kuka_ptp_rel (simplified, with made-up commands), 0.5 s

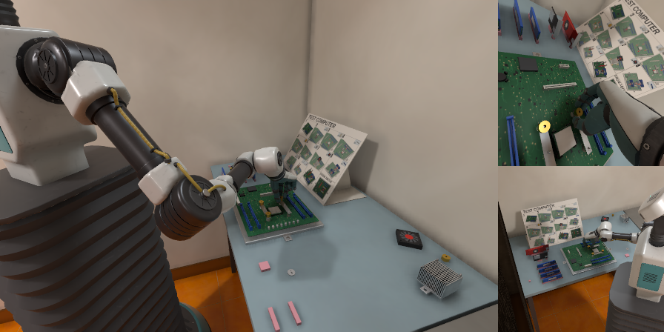R joints -11 43 102 30 -50 18, 415 -449 57, 3 -1 -100, 99 -10 3, 19, tips 14 30 124, 24 64 125, 7 64 125, -10 40 64, -21 39 58. Torso joints 424. Base. Camera -276 -680 510, 81 42 -41, 43 -90 -6

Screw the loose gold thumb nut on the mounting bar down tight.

PTP_REL {A1 10.71, A2 5.59, A3 -12.78, A4 41.48, A5 -11.26, A6 -59.16}
GRIP(19.2)
SET_ring({ring_x 0.0, ring_y 0.0, ring_z 1.0})
SET_little({little_x -0.3, little_y 0.1, little_z 1.1})
